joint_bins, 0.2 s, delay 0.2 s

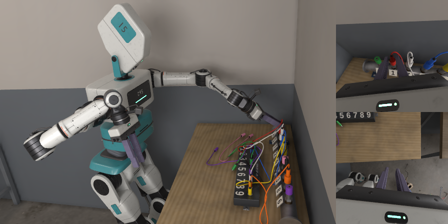R joints 148 89 -118 132 -78 101 -136, 336 -361 1049, 25 0 -97, 0 -100 0, 27. L joints 88 22 -94 67 38 -71 83, 756 233 970, 72 35 -60, 44 -90 0, 26. Torso joints 343. Base. Camera 942 -1180 1659, -45 81 -39, 89 44 -11

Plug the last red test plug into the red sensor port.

128 128 128 128 128 128 128 53 133 129 132 152 135 107 136 58 129 128 128 128
